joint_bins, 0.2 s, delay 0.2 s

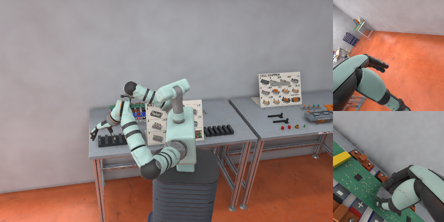R joints 122 23 135 105 -80 -28 -21, 422 -578 132, 6 2 -100, 20 -98 0, 18, tips 13 22 105, 21 53 106, 6 54 105. L joints 115 95 -54 110 145 -124 89, 399 300 456, 0 0 -100, -100 0 0, 81, tips 13 10 103, 18 -89 104, 3 -90 105. Torso joints 244. Base. Camera 88 1380 1287, 2 -85 -52, -100 -4 4

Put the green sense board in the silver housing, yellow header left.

128 128 128 128 128 128 128 81 128 125 128 128 132 128 128 131 128 128 128 128 128 128 128 128 255 128 128 128 128 128 128 128 128 128 128 128 128 128
